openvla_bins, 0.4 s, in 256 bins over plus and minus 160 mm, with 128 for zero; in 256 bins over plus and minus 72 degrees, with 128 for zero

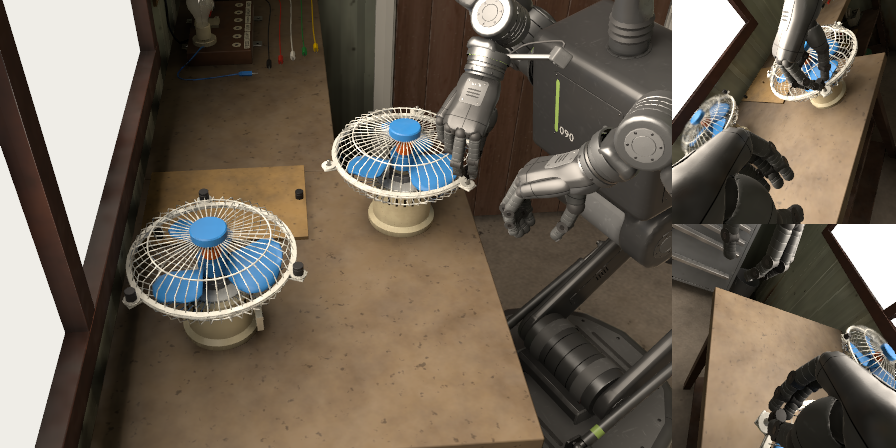R 207 -89 1200, 0 76 65, -48 57 -67, 5, tips 16 36 124, 24 56 125, 6 57 125, -10 42 56, -22 41 51. L 274 2 1031, 1 77 64, 82 36 -45, 25, tips 15 -27 125, 21 -67 125, 5 -66 126, -12 -68 121, -27 -69 109. Base. Camera 1698, -1 -77 -64

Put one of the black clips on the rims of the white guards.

128 131 130 128 128 128 0 128 128 128 128 128 128 128 128 128 128 128 128 128 128 128 128 128 128 128 128 128 66 128 128 128 128 128 128 128 128 128 128 128 128 128 128 128 128 128 128
